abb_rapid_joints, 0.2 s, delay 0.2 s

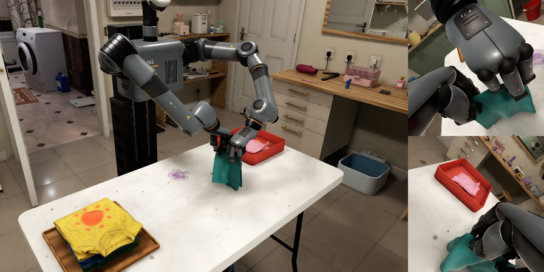R joints 104 52 -130 105 -9 15 88, 492 -9 139, 8 -1 -100, 5 100 0, 0, tips 17 41 122, 24 57 124, 6 57 124, -14 43 56. L joints 90 40 -114 71 -20 44 95, 573 -10 141, -4 0 -100, 5 100 -1, 0, tips 18 -43 121, 25 -59 124, 6 -57 123, -14 -43 57. Torso joints 638. Base. Camera 1189 -869 735, -61 67 -43, 73 69 4
T_ROB_R: MoveAbsJ [104.0,51.6,-130.2,104.9,-9.0,15.0,88.3], vmax, fine, tool0;
T_ROB_R: g_MoveTo 0.0;
T_ROB_R: Set_thumb [17.3,40.8,121.7];
T_ROB_R: Set_index [24.4,57.0,124.4];
T_ROB_R: Set_middle [5.6,56.7,123.7];
T_ROB_R: Set_ring [-13.6,43.0,56.4];
T_ROB_L: MoveAbsJ [90.4,40.1,-114.2,70.6,-19.6,43.9,95.5], vmax, fine, tool0;
T_ROB_L: g_MoveTo 0.0;
T_ROB_L: Set_thumb [17.7,-43.4,120.7];
T_ROB_L: Set_index [24.6,-59.4,124.2];
T_ROB_L: Set_middle [5.6,-57.1,123.2];
T_ROB_L: Set_ring [-13.5,-42.6,56.6];
Set_torso [638.4];
Set_base [0.0,0.0,0.0];

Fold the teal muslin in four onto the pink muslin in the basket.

T_ROB_R: MoveAbsJ [110.6,52.4,-132.2,108.7,-8.5,15.7,92.0], vmax, fine, tool0;
T_ROB_R: Set_thumb [19.3,55.8,115.6];
T_ROB_R: Set_index [23.5,47.8,121.2];
T_ROB_R: Set_middle [5.6,48.8,119.8];
T_ROB_R: Set_ring [-13.4,42.5,56.7];
T_ROB_L: MoveAbsJ [94.2,44.9,-114.2,76.8,-20.8,44.3,98.2], vmax, fine, tool0;
T_ROB_L: g_MoveTo 0.5;
T_ROB_L: Set_thumb [18.8,-55.4,115.7];
T_ROB_L: Set_index [23.6,-50.3,121.1];
T_ROB_L: Set_middle [5.6,-50.8,119.9];
T_ROB_L: Set_ring [-13.3,-41.9,57.2];
